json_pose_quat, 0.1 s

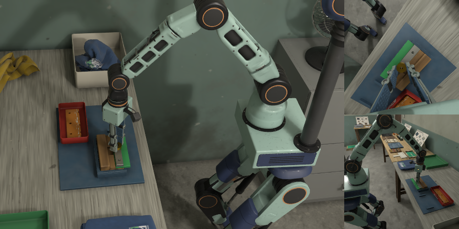R 533 -5 78, 1 0 -100, 54 84 0, 29. Base. Camera 627 1343 1365, -15 -75 -65, -99 13 8
{"arm": {"position": [0.533, -0.005, 0.078], "rotation": [0.003, 0.283, 0.959, 0.001], "gripper": 0.029}, "base": [0.000, 0.000, 0.000]}

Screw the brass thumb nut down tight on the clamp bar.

{"arm": {"position": [0.531, -0.003, 0.076], "rotation": [-0.001, 0.503, 0.864, 0.000], "gripper": 0.020}}
